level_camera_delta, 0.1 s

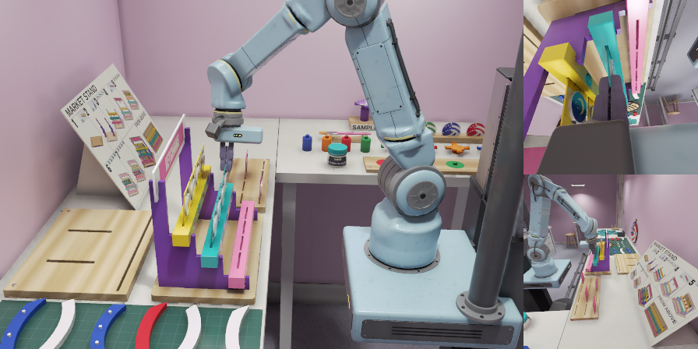R -78 511 1106, -5 97 -26, 100 4 -6, 1. Base. Camera 1498, 0 44 90, 100 0 0

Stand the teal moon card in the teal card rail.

R500500500500500500499 B500500500
